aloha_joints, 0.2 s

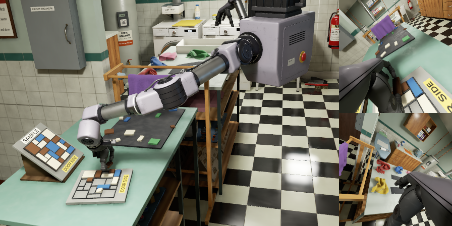R joints 65 23 87 23 -115 -1, 611 -426 402, 0 0 -100, 100 0 0, 96, tips 15 -12 123, 26 105 124, 5 106 125, -16 106 122, -40 102 103. L joints -14 80 62 127 -69 -90, 320 683 51, -1 0 -100, -68 74 1, 25, tips 15 -20 108, 23 -75 110, 5 -45 63, -12 -43 56, -28 -40 51. Torso joints 789. Base. Camera -782 1321 783, 69 -61 -39, -69 -72 -7
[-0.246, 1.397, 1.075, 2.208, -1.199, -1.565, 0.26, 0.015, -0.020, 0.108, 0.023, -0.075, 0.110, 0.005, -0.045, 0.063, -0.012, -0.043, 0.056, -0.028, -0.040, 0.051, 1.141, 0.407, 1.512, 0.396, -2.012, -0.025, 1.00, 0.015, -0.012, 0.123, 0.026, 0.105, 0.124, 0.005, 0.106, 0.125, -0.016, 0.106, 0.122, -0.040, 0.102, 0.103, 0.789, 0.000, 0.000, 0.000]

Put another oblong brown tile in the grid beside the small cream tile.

[-0.265, 1.404, 1.082, 2.224, -1.189, -1.568, 0.10, 0.016, -0.026, 0.108, 0.024, -0.069, 0.108, 0.005, -0.045, 0.063, -0.012, -0.043, 0.056, -0.027, -0.039, 0.051, 1.137, 0.411, 1.518, 0.399, -2.013, -0.025, 1.00, 0.015, -0.012, 0.123, 0.026, 0.105, 0.124, 0.005, 0.106, 0.125, -0.016, 0.106, 0.122, -0.040, 0.102, 0.103, 0.789, 0.039, 0.032, 0.087]
